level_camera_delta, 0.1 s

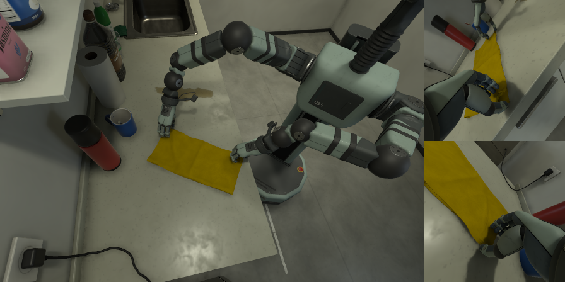R -121 733 459, -1 100 -6, -32 -5 -95, 40, tips 13 13 104, 18 65 105, 3 66 106, -10 66 102. L 167 733 350, -3 100 0, 100 3 4, 30, tips 13 -18 104, 18 -61 105, 3 -61 105, -11 -61 102. Camera 755, 6 87 49, 100 -7 0

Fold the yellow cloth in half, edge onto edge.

R502498508501500500501t500500500i500500500m500500500r500500500 L501496499500500500499t500500499i500500500m500500500r500500500
